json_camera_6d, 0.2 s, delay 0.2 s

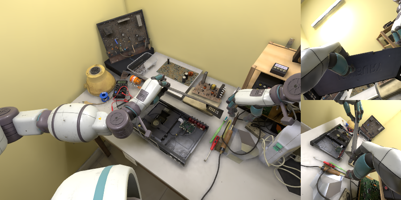R 357 60 742, 12 57 81, -78 -45 43, 30, tips 21 33 153, 30 82 154, 6 84 155. L 60 -55 780, 53 -23 82, -28 86 42, 0, tips 24 -49 153, 29 -67 155, 6 -66 154. Camera 1589, -9 -61 -79
{"right": {"position": [0.357, 0.060, 0.742], "rotation": [-0.615, 0.682, -0.395, -0.780, -0.453, 0.432], "gripper": 0.030, "thumb": [0.021, 0.033, 0.153], "index": [0.030, 0.082, 0.154], "middle": [0.006, 0.084, 0.155]}, "left": {"position": [0.060, -0.055, 0.780], "rotation": [0.802, 0.451, -0.391, -0.280, 0.863, 0.420], "gripper": 0.000, "thumb": [0.024, -0.049, 0.153], "index": [0.029, -0.067, 0.155], "middle": [0.006, -0.066, 0.154]}}

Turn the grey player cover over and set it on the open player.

{"right": {"position": [0.360, 0.062, 0.742], "rotation": [-0.627, 0.651, -0.428, -0.774, -0.457, 0.437], "gripper": 0.030, "thumb": [0.022, 0.033, 0.153], "index": [0.030, 0.083, 0.155], "middle": [0.006, 0.084, 0.155]}, "left": {"position": [0.056, -0.043, 0.778], "rotation": [0.804, 0.450, -0.387, -0.238, 0.842, 0.484], "gripper": 0.001, "thumb": [0.027, -0.076, 0.141], "index": [0.029, -0.047, 0.146], "middle": [0.007, -0.057, 0.149]}}
